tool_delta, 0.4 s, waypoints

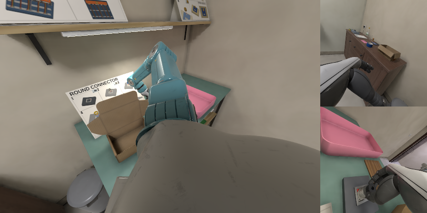R -52 482 599, 0 100 0, 97 0 -24, 19, tips 15 30 124, 24 64 125, 7 64 126. L -350 419 -252, -31 52 79, 90 -11 43, 96, tips 15 12 123, 21 -106 124, 4 -106 125. Base. Head -86 39. Camera 565, 0 63 77, 100 0 0

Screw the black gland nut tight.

R501500503500500600485t502517495i499492497m499489496 L500501500 B500500500 E501500
